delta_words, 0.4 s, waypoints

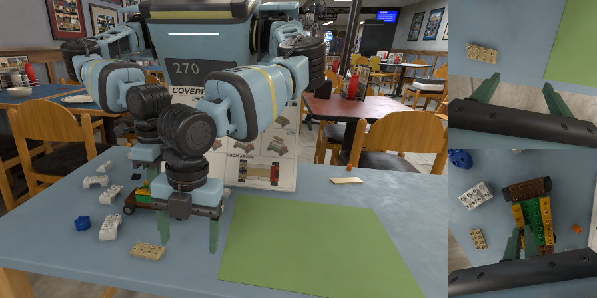R -157 327 558, 0 100 0, 14 0 99, 9. L -55 332 382, -1 100 -1, 97 0 -23, 81. Base. Camera 401, 1 37 93, 100 -2 0

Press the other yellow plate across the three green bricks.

R down 16 away 1 tipaway 0 close 9 L right 0 B500500500
